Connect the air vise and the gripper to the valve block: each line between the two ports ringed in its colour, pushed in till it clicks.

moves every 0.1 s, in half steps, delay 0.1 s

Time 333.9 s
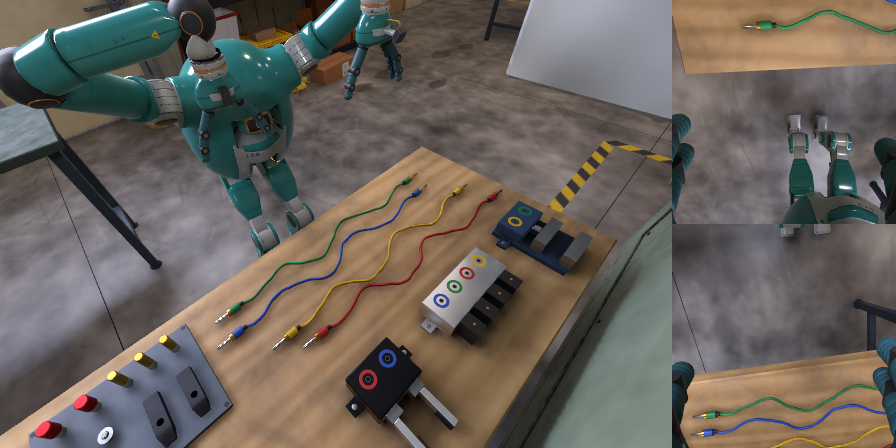C548 R433592393499600500581501559126t500425646i512574647m488574647e362547381 L513582433500600501419500441126t500575645i512426647m488426647e525544503

hold
B504500501
B515498505
B529497510
B543496514
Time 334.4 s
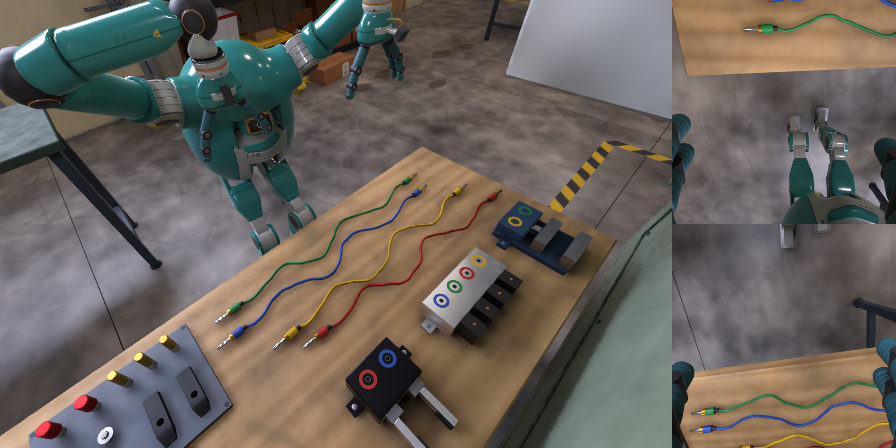C548 R437592389499600499580501560126t500425646i512574647m488574647e367547375 L516581430500600500420500440126t500575645i512426647m488426647e528544499

B553495517
B559495519
B560495520
B558495519
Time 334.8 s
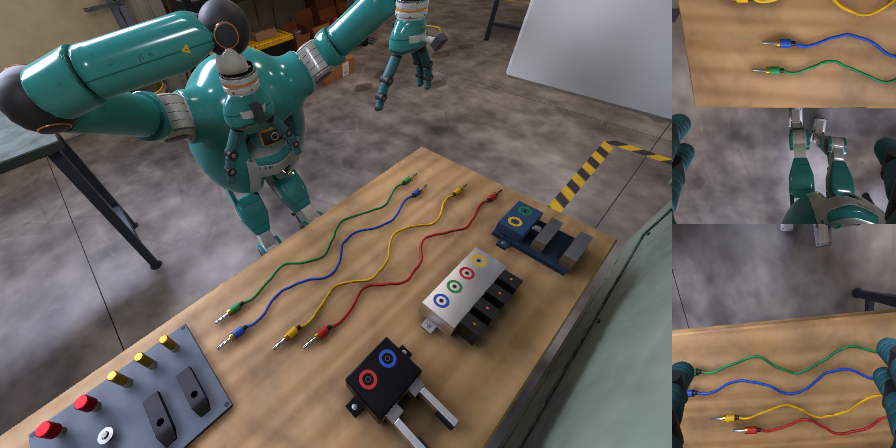C548 R454592371499600500577501564126t500425646i512574647m488574647e381547358 L531582416500600501423500436126t500575645i512426647m488426647e537544489

B551495517
B541496513
B528497509
B514499505
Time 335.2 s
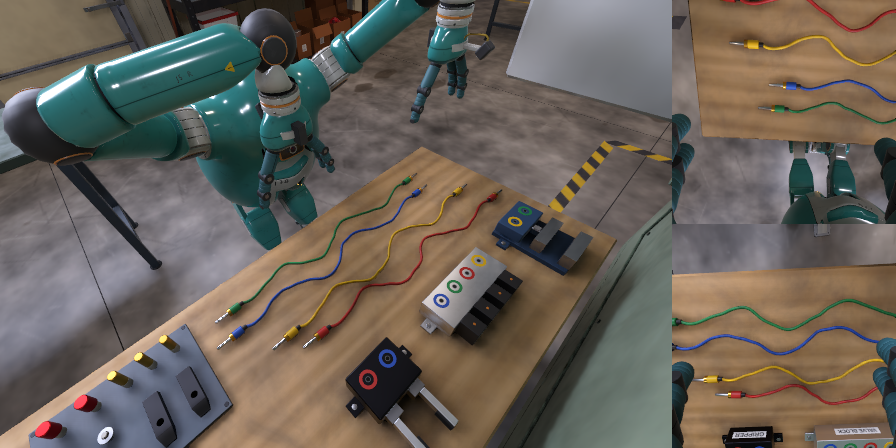C548 R471592356499600500574501567126t500425646i512574647m488574647e400547338 L546582404499600501426500433126t500575645i512426647m488426647e549544477

hold
hold
hold
hold
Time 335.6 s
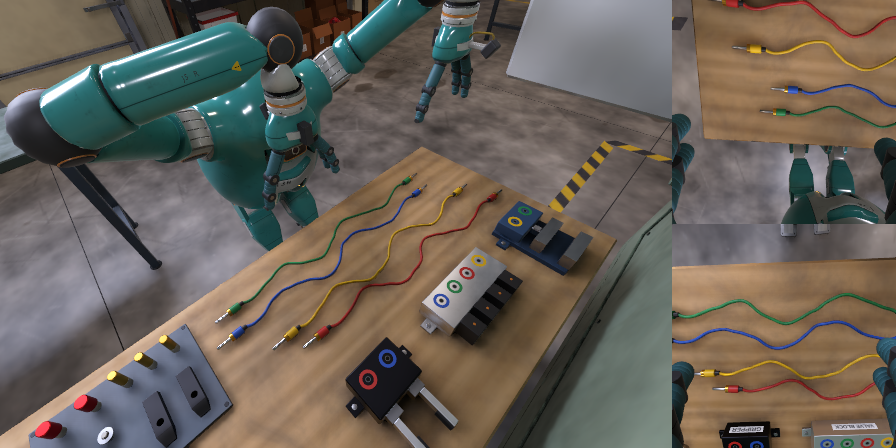C548 R472592356499600500574501568126t500425646i512574647m488574647e403547335 L546581405500600501426500433126t500575645i512426647m488426647e551544475

hold
hold
hold
hold
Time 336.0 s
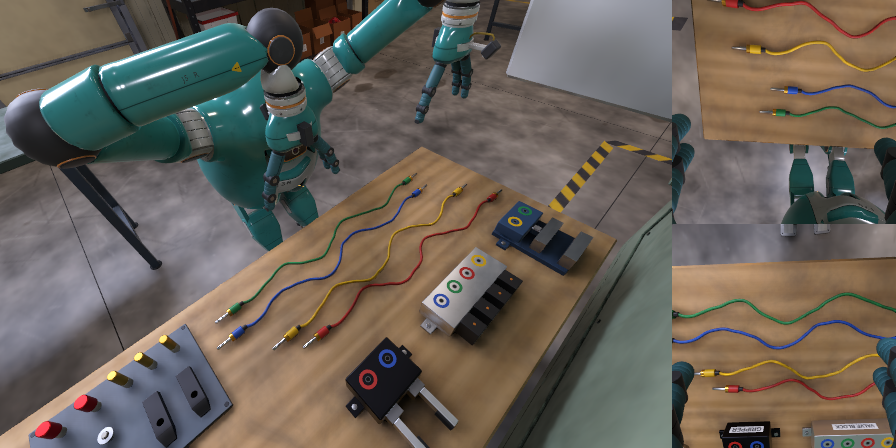C548 R472592355499600500574501568126t500425646i512574647m488574647e403547335 L547582404500600501426500433126t500575645i512426647m488426647e551544475

hold
R511504487493496489500t500506500i500494500m500494500 L507496498500504500500t500494500i500506500m500506500
R525508473486492475500t500512500i500488500m500488500 L514494497497508501500t500488500i500512500m500512500
R537510458477486466500i500489500m500489500 L522502493497512503500t500488500i500512500m500512500
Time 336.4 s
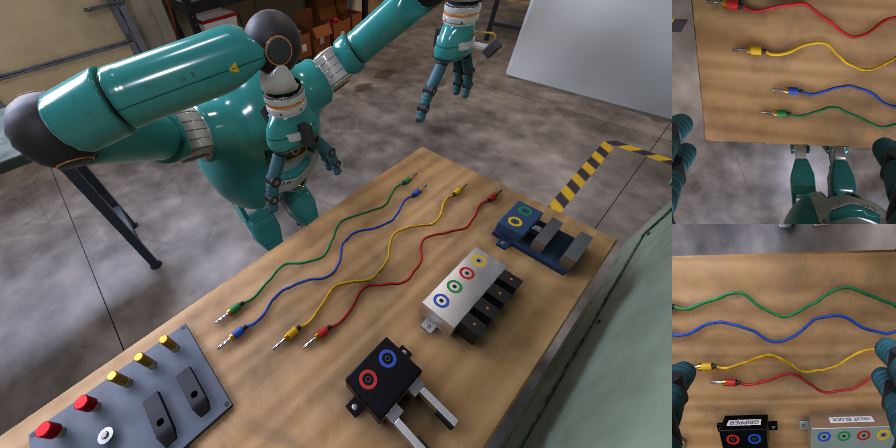C548 R474593353505600497572499569125t500428646i512570647m488570647e402548335 L548581404500600501425500434125t500572646i512429647m488429647e551544475

R545508449469480458500t500510499i500490499m500490499 L530510490497516503500t500490500i500511500m500511500
R552506443460474453500t500507500i500489500m500489500 L534518489497518503500t500493500i500511500m500511500
R553502439453468450500t500506500i500489500m500489500e450524492 L533522491495522502500t500495500i500511500m500511500
R552496443447462452500t500505500i500488500m500488500 L533524491495524502500t500495500i500511500m500511500
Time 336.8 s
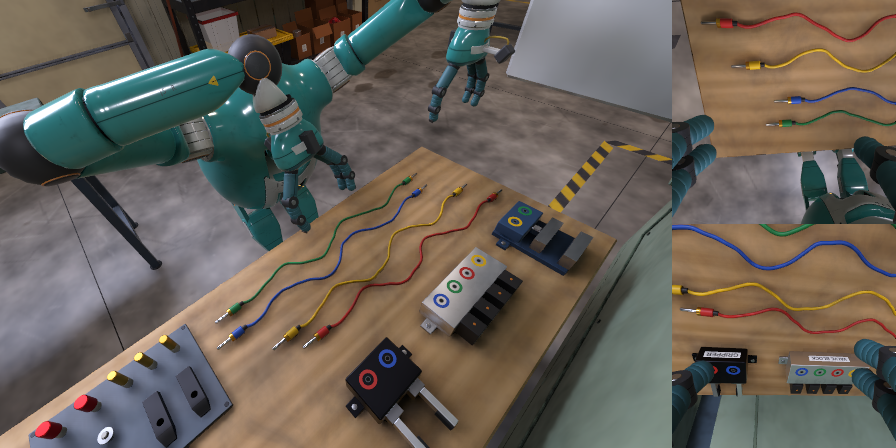C548 R485594342537590476559497580098t500441646i512556647m488556647e395552333 L554584402497600498417496444098t500559646i512444647m488444647e553546474

R550494448443460457500t500506500i500489500m500489500 L531522491497524501500t500494500i500511500m500511500
R547494454441458463500t500507500i500489500m500489500 L530524490497524501500t500493500i500511500m500511500
R545492459439456468500t500508500i500488500m500488500 L529524492497526501500t500492500i500511500m500511500
R541490466437454474500t500509500i500488500m500488500 L526522493498526499500t500491500i500512500m500512500
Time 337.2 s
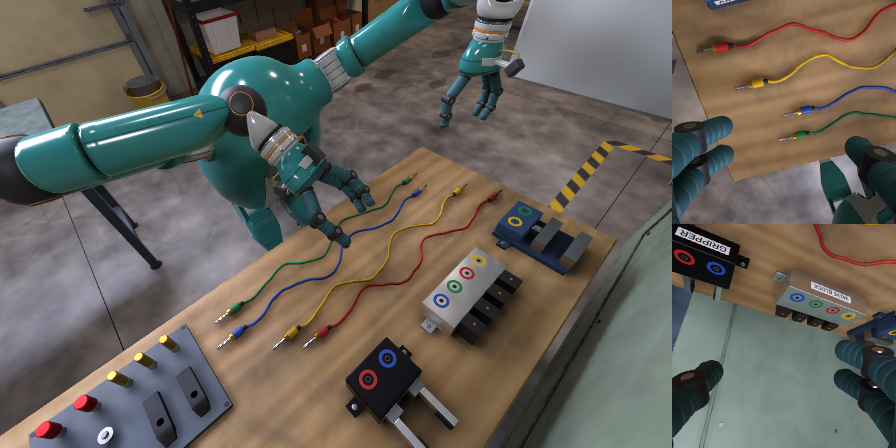C548 R496592330570560462534519592078t500448646i512543647m488543647e386559330 L560589400495600496409494460078t500552646i512457647m488457647e556550474

R536490473436452478500t500509500i500488500m500488500 L526522493501526498500t500491500i500512500m500512500
R532490478434452483500t500509500i500488500m500488500 L524524492501528498500t500491500i500512500m500512500
R529494481432454487500t500509500i500495500m500495500 L524524492501528498500t500491500i500511500m500511500
R523496485431456489500t500511500i500494500m500494500e484520498 L524522492501526498500t500489500i500506500m500506500
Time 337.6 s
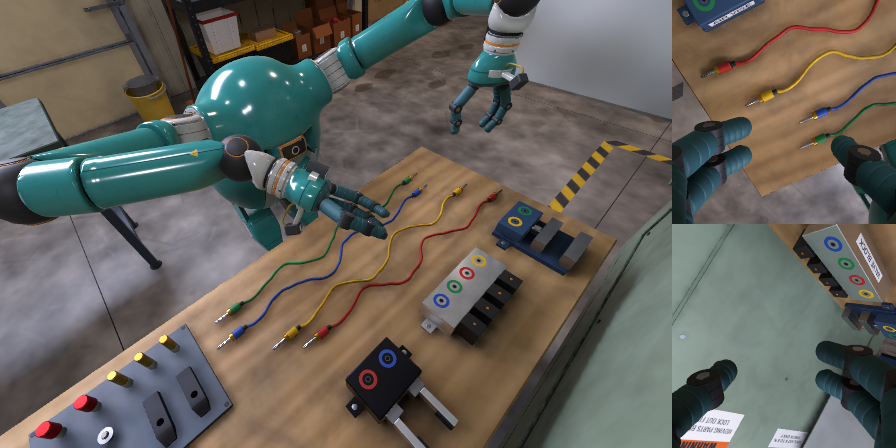C548 R505589325589532468508559581053t500458646i512529647m488529647e380566329 L566594398495600497402494479054t500542646i512471647m488471647e557553472

R517500489430456493500t500512500i500496500m500496500 L524522492501526498500t500488500i500504500m500504500e502508490
R511502493429456496500t500512500 L522522493501528498500t500488500
R507508494430456499500t500509498i500491498m500491498 L522522493501528498500t500491498i500508498m500508498
R500514494430456499500t500503500i500499500m500499500 L522524493503528499500t500496500i500501500m500501500
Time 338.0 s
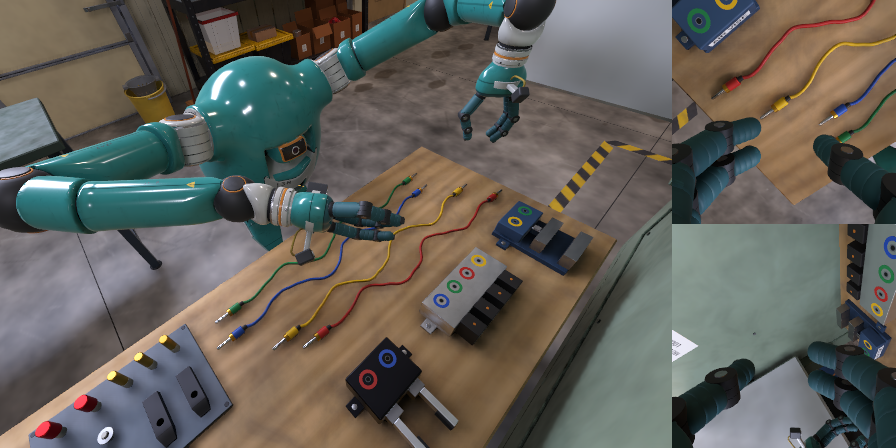C548 R508589323598516488490591540036t500472646i512525647m488525647e378570328 L571598397495600499400495500035t500528646i512476647m488476647e558555469

R496518494431454502500t500502500 L522524493503528497500t500498500i500499500m500499500
R491524496432454504500 L520524493503526497500
R486528497433454507500 L520524493503526499500
R481534493434452509500 L522524493503528499500
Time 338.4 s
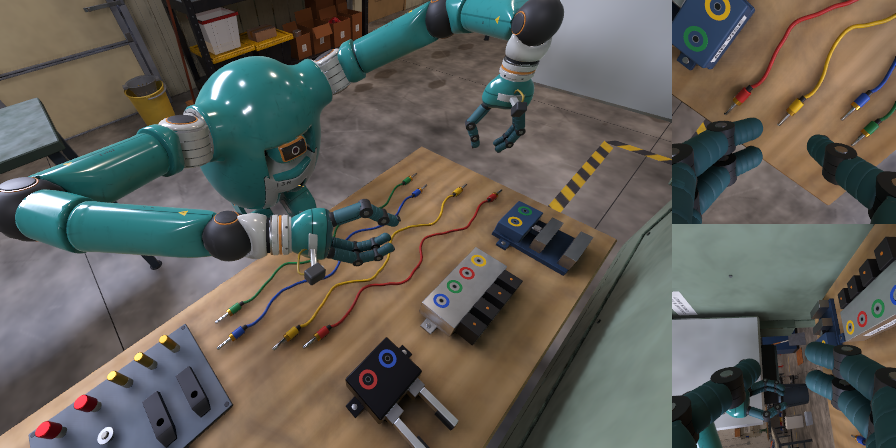C548 R507595323597520516483596479031t500475646i512524647m488524647e378574327 L576604395497600502403496522032t500525646i512476647m488476647e559559465

R478536492436450512500 L521524495503528497500
R476538489436450516500 L519524494501526496500
R475540488439450520500 L517524494501528496500
R471542485440450524500e538484495 L519526494503528497500
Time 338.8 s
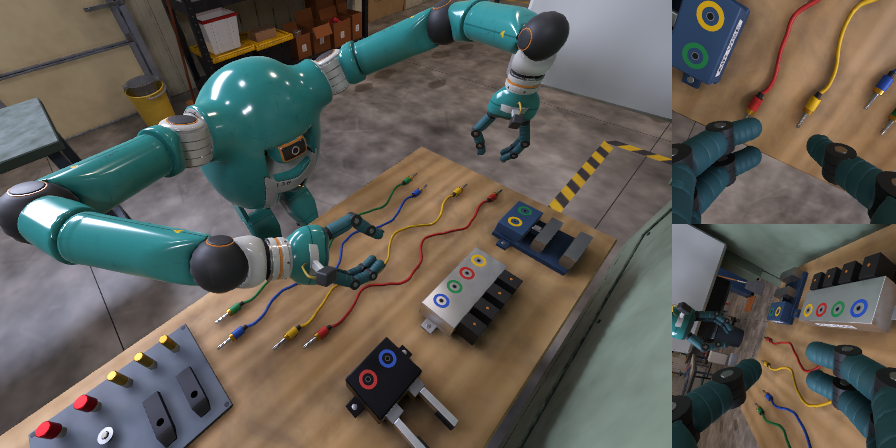C548 R502602321586539533489577437031t500475646i512524647m488524647e381575326 L580609394499600504408497539032t500525646i512476647m488476647e560561463

R468542484441450527500e542480497 L517526494503528497500
R467540481442450529500e546478498 L517526494501526498500
R465542478443450532500e548480499 L517526494501526498500
R466540476444452534500e549480499 L517526496501528498500
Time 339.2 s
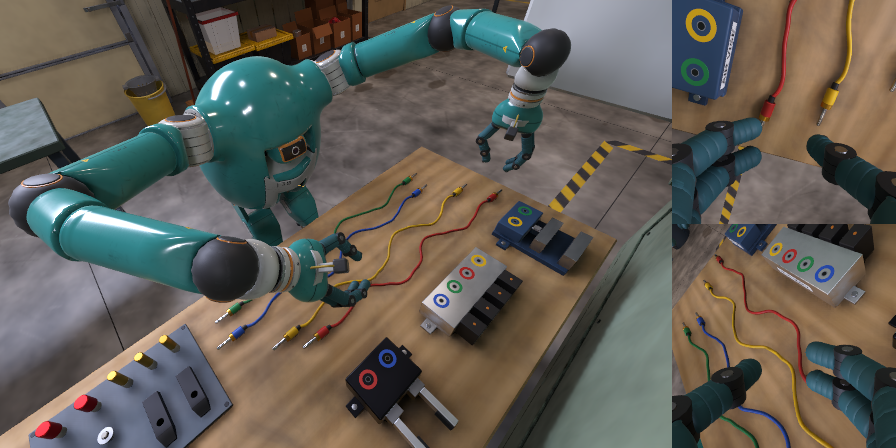C548 R495612317561570537507542409031t500475646i512524647m488524647e390571325 L584614393501600505418498557032t500525646i512476647m488476647e560564460

R465540474447452538500e548478503 L517530496501528496500
R462540471448452540500e552476505 L517532496500526496500
R462538471450452541500e549478506 L514532497499524497500
R464534471457454541500e549484506 L511534498498522499500
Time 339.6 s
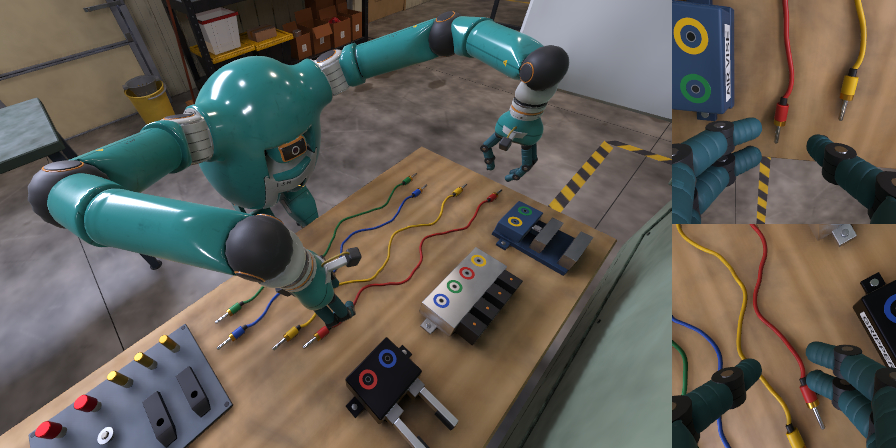C548 R486621311527594520534511407031t500475646i512524647m488524647e400567326 L587621392504600505431499572032t500525646i512476647m488476647e561567459

R468528473464460540500e542486507 L510532497500516500500
R472524477471470532500 L507528498500508500500
R481518482478476524500 L503520497
R488510491488486515500 L500512500
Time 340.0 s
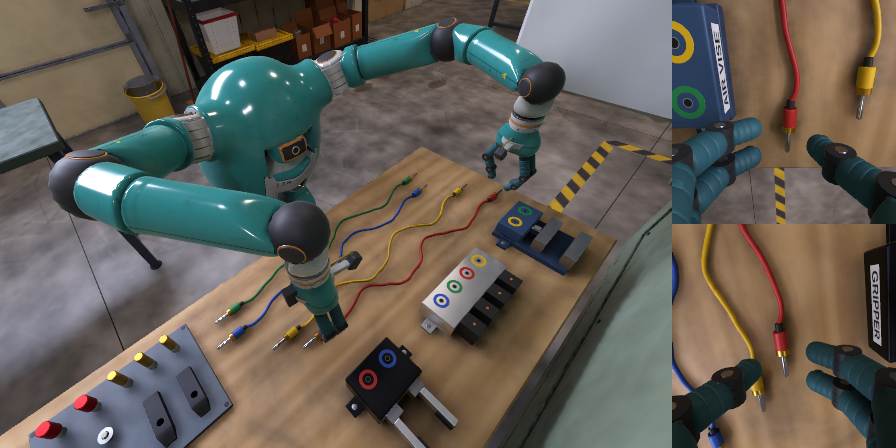C548 R479627305499600499557500418031t500475646i512524647m488524647e408564327 L589627392505600504439500579032t500525646i512476647m488476647e562570459

hold
R500500500
L500500500
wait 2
R504518506t500503499i500497499m500497499 L502516505501502498500t500496499i500503499m500503499
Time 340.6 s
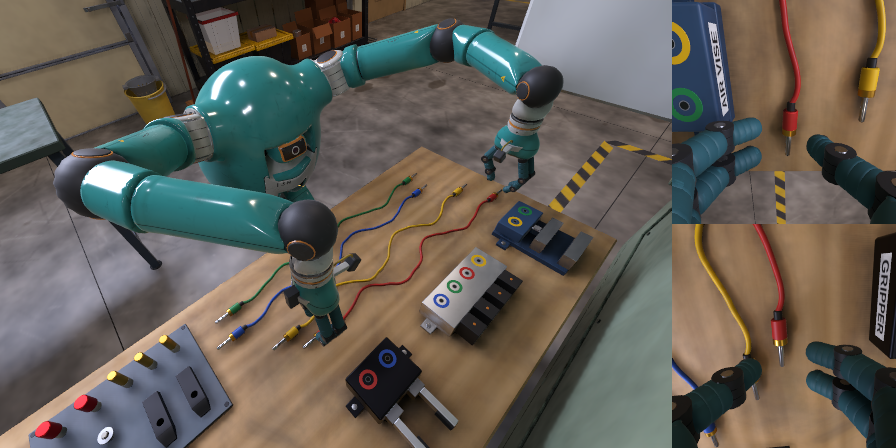C548 R478628304495600496560500420031t500475646i512524647m488524647e410564327 L589628391505600504438500579032t500525646i512476647m488476647e562571460

R505538510500498500500t500515495i500488496m500488496 L502534511t500484495i500512497m500512497
R504552512t500504499i500497499m500497499 L502550511500502500500t500495498i500503499m500503499
R505552510500498500500t500515495i500488497m500488497 L502552507t500485494i500512496m500512496e506514507
R502550505t500495503i500503502m500503502 L500548504t500505503i500498502m500498502
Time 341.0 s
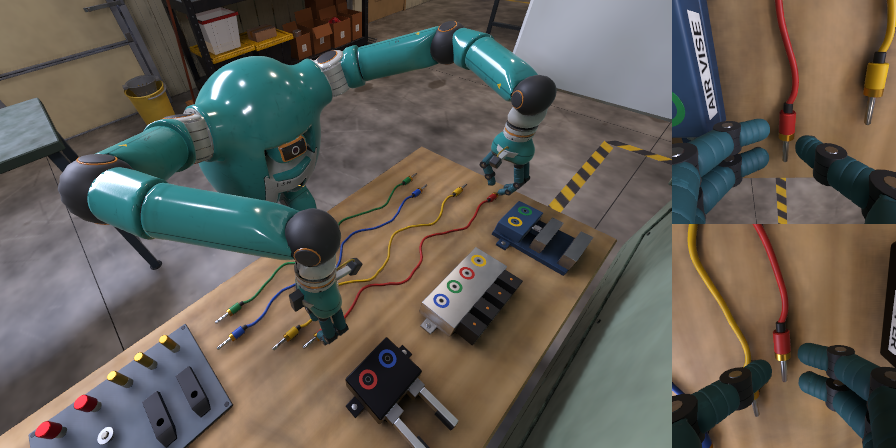C548 R478635306494600496561500421016t500484643i512517645m488517645e410566326 L590634393506600504439500579015t500515643i512483645m488483645e564573462

R500542500t500505499i500496500m500496500 L499540502
R500530500t500492503i500505502m500505502 L499530502
R502520501 L500520500t500504501i500497501m500497501
R500510500i500504501m500504501 L500508500
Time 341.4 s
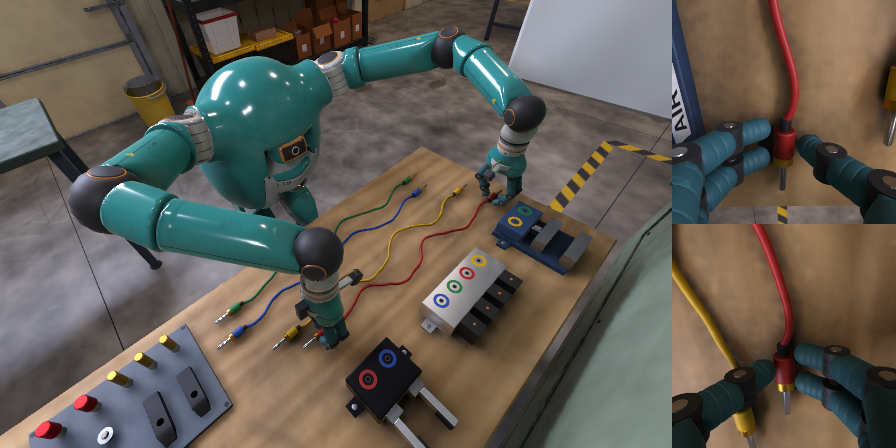C548 R479644306494600496561500421013t500485644i512515645m488515645e411570325 L590643394506600504440500580020t500519645i512482647m488482647e564576462

Rt500497501
Rt500497501i500505502
Li500498501
Rt500501501i500500502m500497500 Lt500497501i500503501m500505500
Rt500503501i500498501m500496500 Lt500496501i500504501
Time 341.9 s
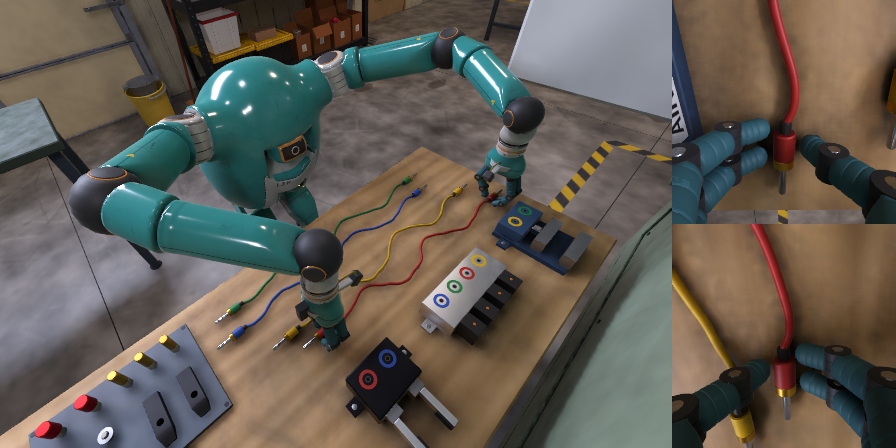C548 R479644307495600496561500421019t500481645i512516645m488519646e411570325 L590644394506600504439501580021t500520645i512482646m488481647e564576462

Rm500496500 Lm500506499
Rt500505500i500496501m500496500 Lt500494500i500506500m500506500
Rt500505500m500496500 L502508501t500494500i500506500m500505500
Rt500505500i500496500m500496500 Lt500498500i500506500m500501500
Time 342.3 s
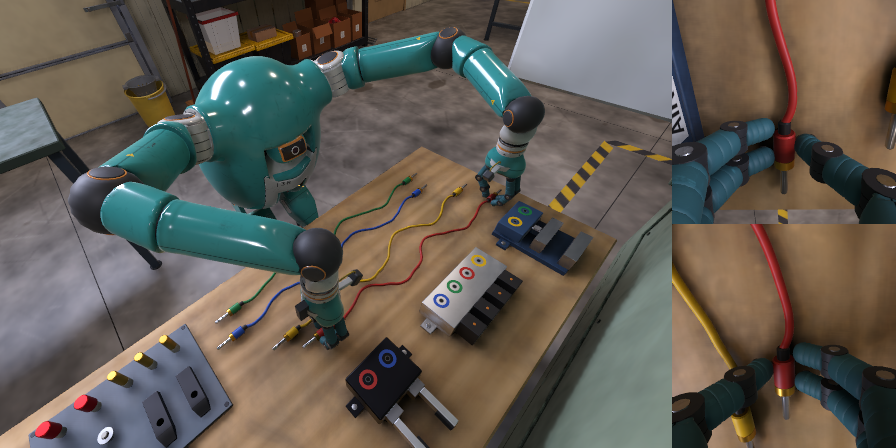C548 R479644307495600496561500421013t500484646i512514646m488515646e411570325 L589643394506600504439500580013t500516646i512486647m488486647e564576462

Rt500499500i500495500m500501500 Lt500493497i500504498m500505498
Rt500502500i500499500m500499500 Lt500482491i500513494m500514494
Rt500513495i500492497m500490496 Lt500471484i500521490m500522490
Rt500524488i500484493m500481492 Lt500469482i500523489m500525488
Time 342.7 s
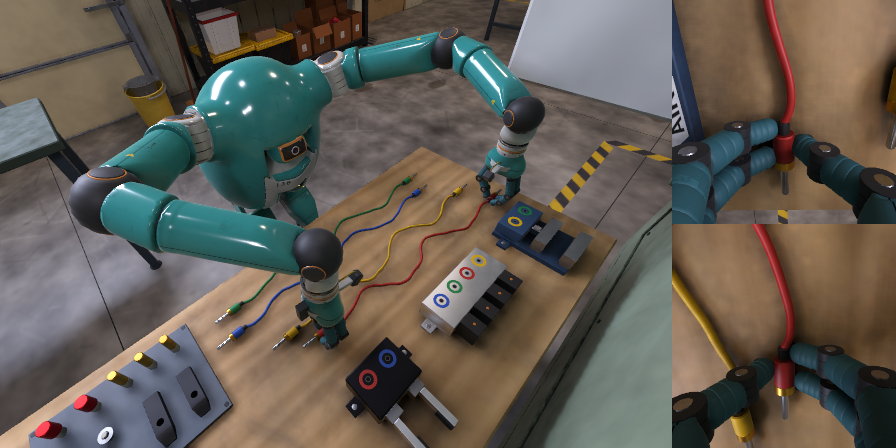C548 R479644306495600496561499421011t500485646i512513647m488515647e411570325 L589643394506600504439500580009t500514645i512488646m488487647e564576462

R498506499t500531481i500477488m500476488 L500504500i500523489m500524488
R498490499502500501500m500476488e499488504 L498484499
R499470497504500495500 L496462494501500503500
R500452496507500481500t500528483 L490436486496494516500t500473484i500521489m500522489
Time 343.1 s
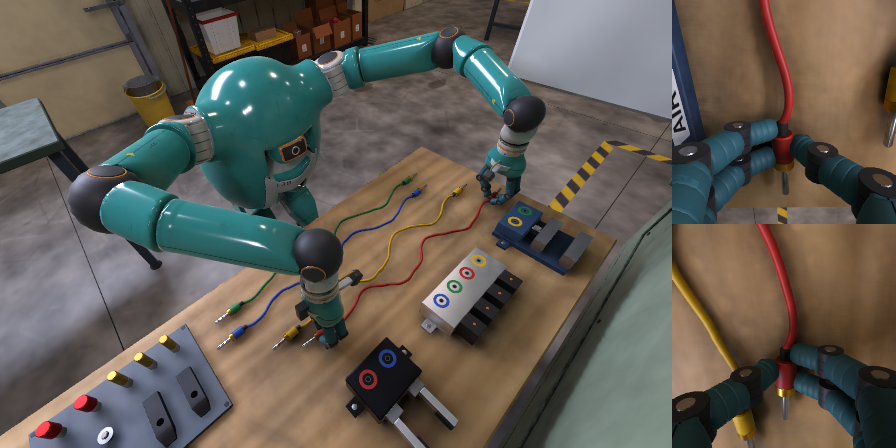C548 R479643306495600497561500421007t500488644i512512646m488513646e411569325 L589641394505600504439500580007t500512645i512488646m488488647e564576462

R498448495514502469500 L481430476491488531500t500479489i500517493m500518492
R500448494517504460500 L476430467481484540500
R502450490516506453500 L471438463469482542500
R502454488513510449500 L473450464460478538500
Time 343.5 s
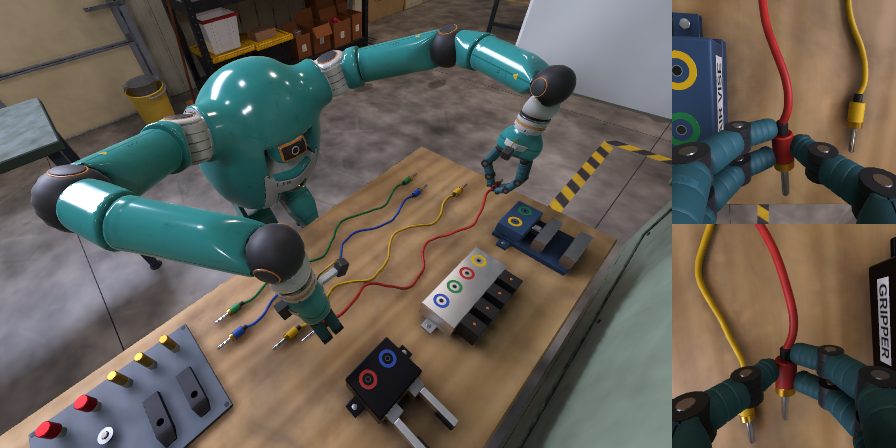C548 R479632305520598506559493419007t500488644i512512646m488513646e400568325 L585627387483598493433494574008t500512645i512488646m488487647e563574459

R502458490513512449500 L474460467452474531500t500478488i500518492
R504462491511514449500 L473468469448472525500e518510584
R504466489508516450500 L474474473447470523500
R507468488506520451500 L474478473445468520500t500475486i500520490m500521490
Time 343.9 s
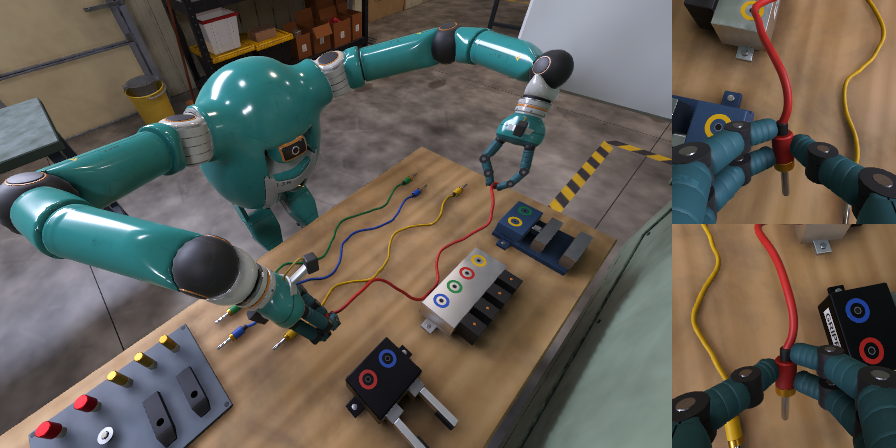C548 R481622303555583510546480413007t500488644i512512646m488513646e383571326 L578618379468584455421502561008t500512645i512488646m488487647e566576471

R508470486508522452500 L474480473446466518500t500472484i500522489m500523489
R509470486508524452500 L473482470447464516500t500471483i500524488m500524488
R510472485509528454500 L470484467449464517500
R513472482510530457500 L465484461450464520500
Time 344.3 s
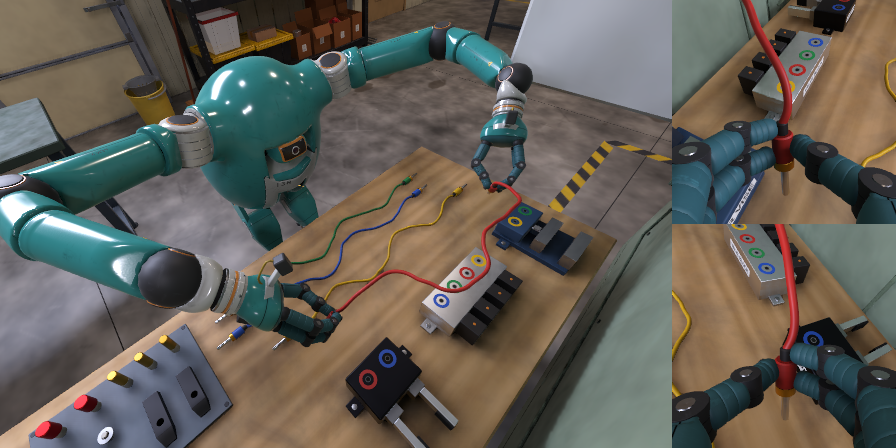C548 R483615300581558501521472406007t500488644i512512646m488513646e370574330 L573614372476555420407511536007t500512645i512488646m488488647e567580489

R517476479509530459500 L466482455452464520500
R516482480508528467500 L465484452461470517500
R515488482507524475500 L463486452472478513500t500473484i500522489m500522489
R515490484506522479500 L464486454478480509500t500479489i500517492m500518492e494448448
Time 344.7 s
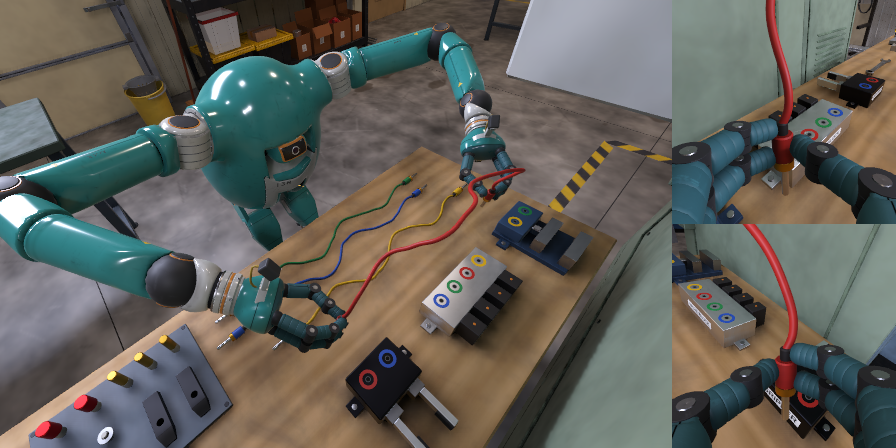C548 R487610296593535486494477403007t500488644i512512646m488513646e365576332 L566610362491526404401505510007t500512645i512488646m488488647e567582493

R516494485504522478500 L465488452483478506500
R519496484503526480500 L466494449487470501500
R520500482503530482500 L465498446489464496500
R524504477503534480500e542486486 L466502442492458493500t500476487i500519491m500520491
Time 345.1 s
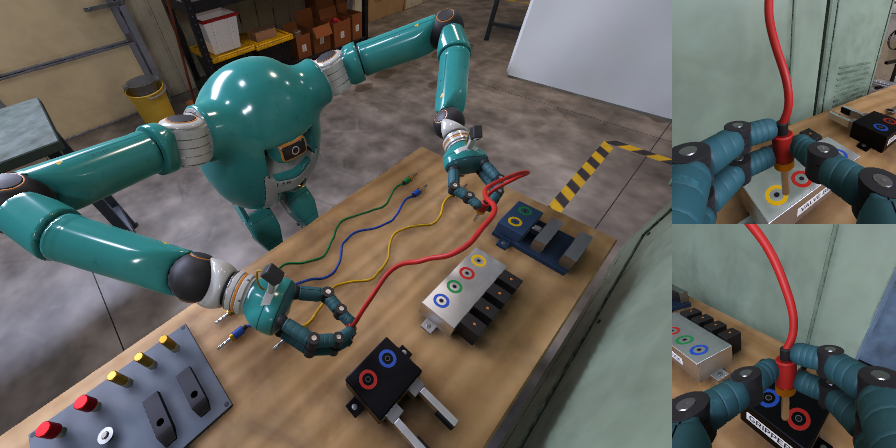C548 R491608292593522470474483405007t500488644i512512646m488513646e368574331 L558607351509514401400502491008t500512645i512488646m488487647e565570479

R525520473503542480500 L464512437495448492500t500474485i500521490m500522489
R526532476503546482500 L466522436495442492500t500471483i500523489m500524488
R525536479499546485500 L473532441497444492500i500523488
R519538484500538489500 L482540452497456497500
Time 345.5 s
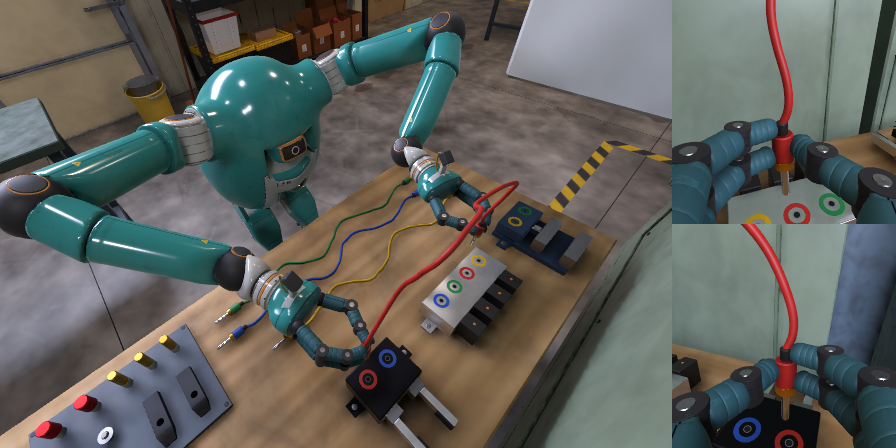C548 R495612286582510444445490417007t500488644i512512646m488513646e379572327 L552611339545508411411507456007t500512645i512488646m488488647e556564450

R516536487500524496500 L492544465498474499500
R512528492499512497500 L500538478500488500500t500475486i500520490m500521490
R506514496 L502518490t500479489i500517492m500517492
hold
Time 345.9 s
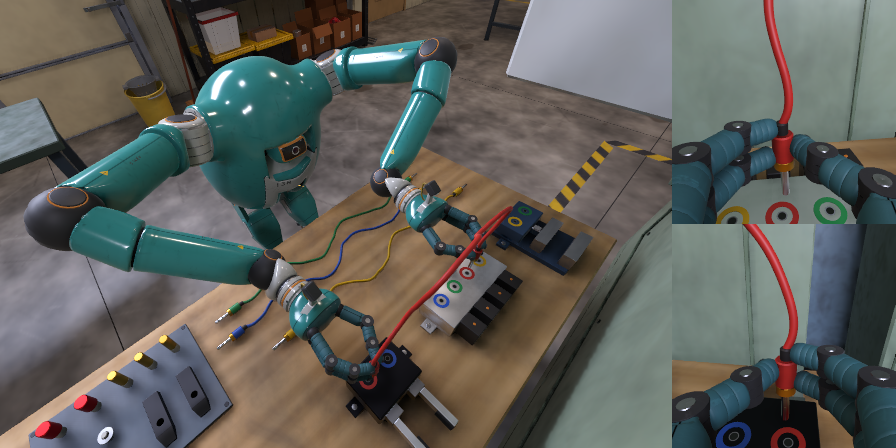C548 R498619283573507432432492427007t500488644i512512646m488513646e392576323 L552619332560507420420509441007t500512645i512488646m488488647e548571432

hold
hold
hold
hold
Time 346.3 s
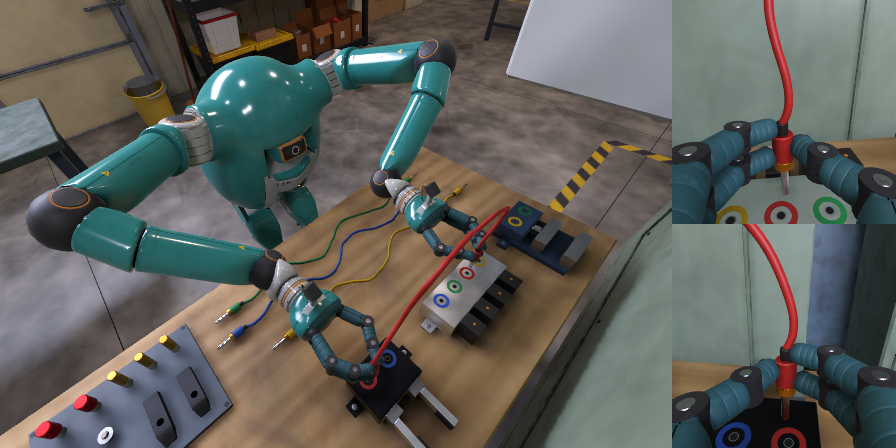C548 R498619283573507432432492427007t500488644i512512646m488513646e393576323 L551619332560507420420509441008t500512645i512488646m488487647e548572431

hold
R496504500501500498500 L503504503
R490506503503500497500 L504508506498500499500
R489512502503500497500 L504514506
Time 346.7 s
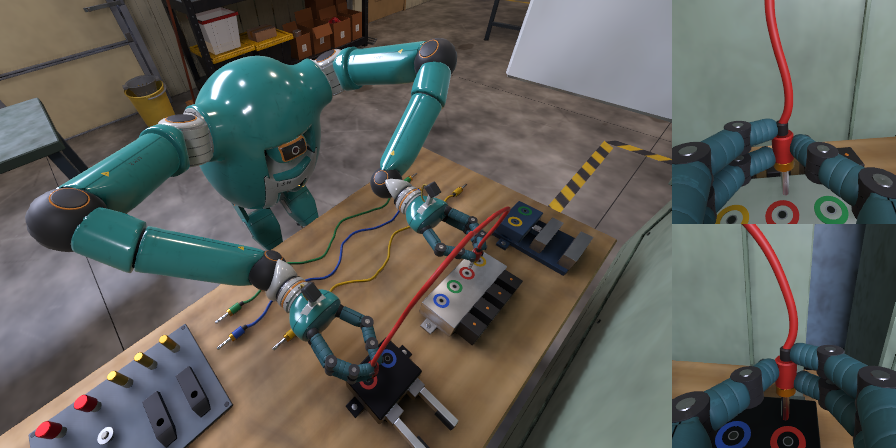C548 R498620283573507432432493427007t500488644i512512646m488513646e392576323 L552619333560507420420508441008t500512645i512488646m488487647e548572431

R491514501 L501518503
R496516500501500498500 L502522501
R497516501 L500522500
R500514500 L500518500
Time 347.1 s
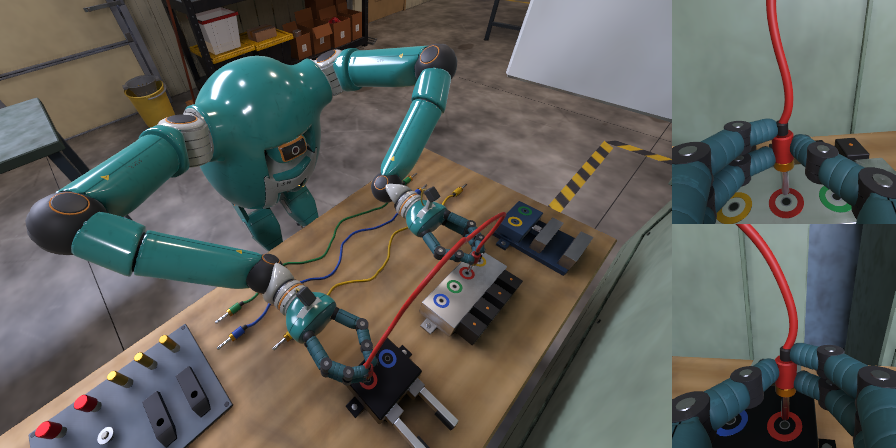C548 R496623284573507432432495427007t500488644i512512646m488513646e391578323 L552623333560506420420508441008t500512645i512488646m488487647e548574431

R500512500 L500514500
R500514500 L500514500
R500516500 L500516500
R500522500 L500520500
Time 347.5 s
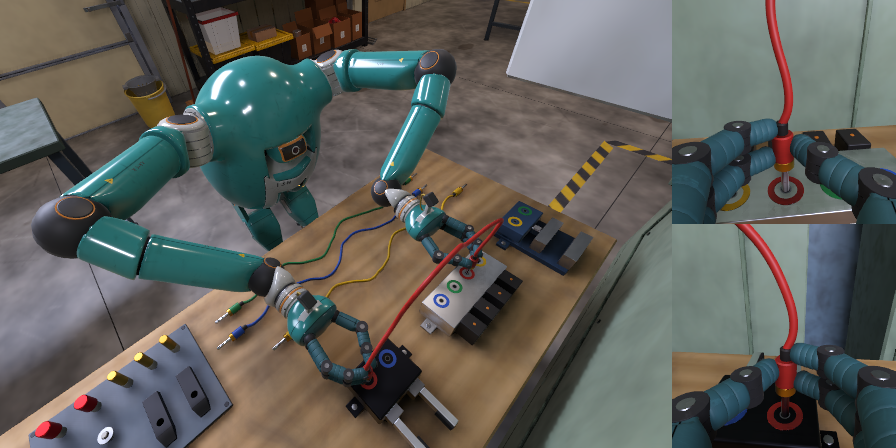C548 R496626284573506432432495427007t500488644i512512646m488513646e392580323 L552626333560506420420508441008t500512645i512488646m488487647e548577430

R500528500 L500526500
R500536500 L500536500t500478488i500518492m500519492
R500544500 L500546500t500475486i500520490m500521490
R500544500 L500546500t500472484i500523489m500523489
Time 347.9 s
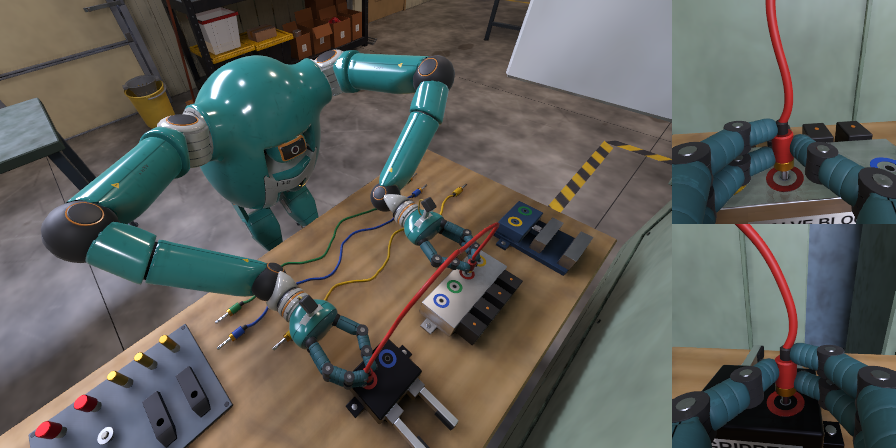C548 R496629284573504431432495427007t500488644i512512646m488514646e394583322 L552630333560504420420508440008t500512645i512488646m488487647e548581428

R500548500 L502550501t500471483i500524488m500525488e495520490
R500550500e510512497 L503550499
R498532499e509502499
R498518499 L502518501
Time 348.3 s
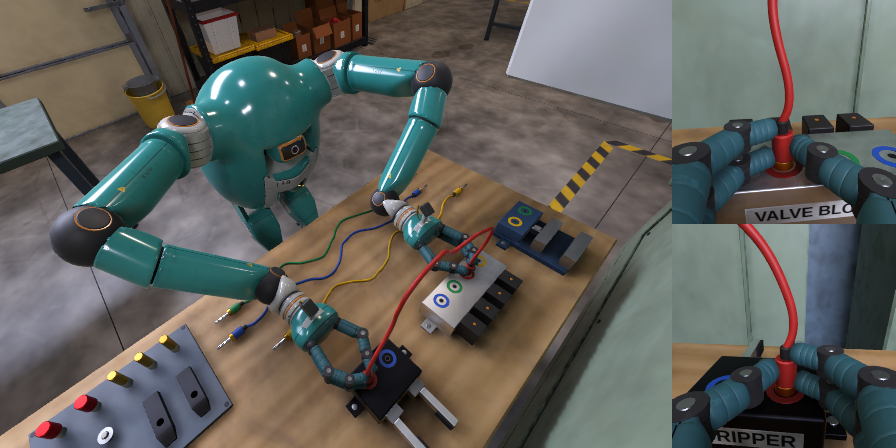C548 R496632284573503431432495427007t500489644i512512646m488514646e396584321 L552632333560503420420508440007t500512645i512488646m488487647e547582427

R498506499 L502506501
R498500499 L502500501
R498496499 L502498501
L502496501
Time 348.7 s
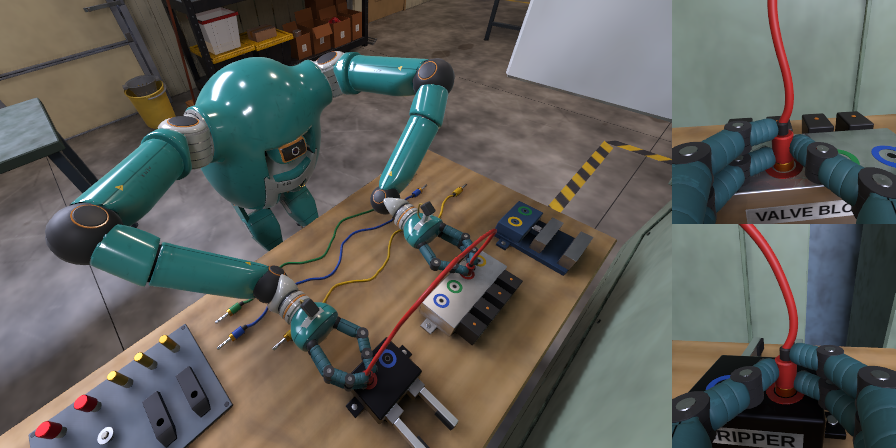C548 R496632284573506432432495427007t500488644i512512646m488513646e395583322 L552632333560506420420509441007t500512645i512488646m488487647e548581428

R500496500
hold
hold
hold
R497498501 L501500503m500524488
